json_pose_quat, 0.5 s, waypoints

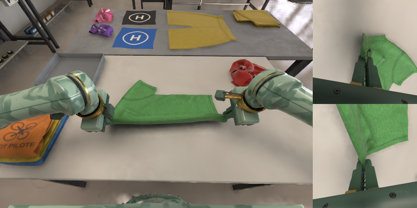R 420 -263 87, 26 0 -96, 96 0 26, 4. L 389 167 106, 25 0 -97, 97 1 25, 4. Base. Head 0 54. Camera 159 0 515, 59 0 -81, 0 -100 0
{"right": {"position": [0.420, -0.263, 0.087], "rotation": [0.093, 0.702, 0.700, 0.094], "gripper": 0.004}, "left": {"position": [0.389, 0.167, 0.106], "rotation": [0.087, 0.699, 0.704, 0.087], "gripper": 0.004}, "base": [0.000, 0.000, 0.000], "head": [-0.002, 0.942]}

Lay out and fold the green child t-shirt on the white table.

{"right": {"position": [0.392, -0.263, 0.052], "rotation": [0.084, 0.703, 0.702, 0.079], "gripper": 0.006}, "left": {"position": [0.353, 0.166, 0.063], "rotation": [0.075, 0.701, 0.705, 0.077], "gripper": 0.001}}
